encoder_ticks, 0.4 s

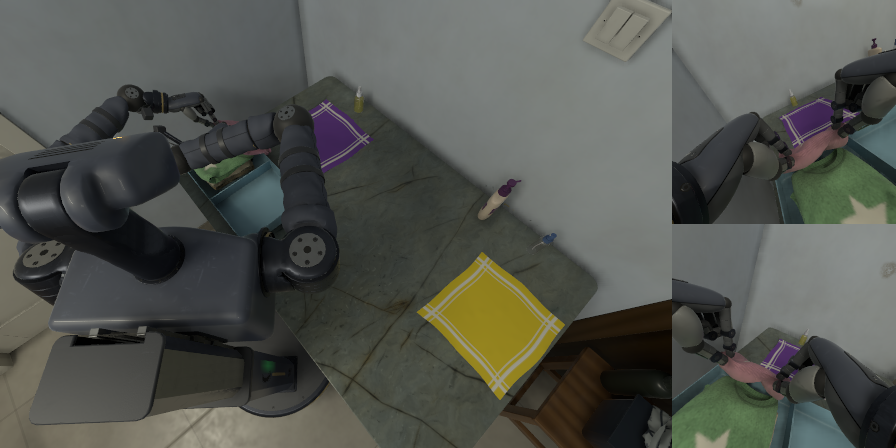R joints 91 -3 -104 95 39 -115 144, 547 44 152, 50 -5 -86, 61 -69 39, 0, tips 16 37 125, 17 51 125, 7 45 63, -10 43 56, -22 42 51. L joints 73 41 -75 72 129 -51 -44, 627 108 150, -8 -48 -88, -51 77 -38, 0, tips 15 -37 125, 17 -51 126, 6 -45 63, -10 -43 56, -22 -42 51. Torso joints 603. Base. Camera -116 -275 876, 44 0 -90, -4 -100 -2
3078,2010,864,3125,2492,737,3685,0,16,37,125,17,51,125,7,45,63,-10,43,56,-22,42,51,2881,2510,1196,2870,3518,1473,1545,0,15,-37,125,17,-51,126,6,-45,63,-10,-43,56,-22,-42,51,603,0,0,2048

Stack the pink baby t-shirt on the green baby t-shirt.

3080,1962,843,3104,2522,732,3723,0,18,64,114,21,26,113,7,45,63,-10,42,56,-21,41,51,2858,2556,1204,2910,3527,1474,1529,0,18,-62,115,22,-27,114,6,-45,63,-10,-44,56,-22,-42,51,604,0,0,2048
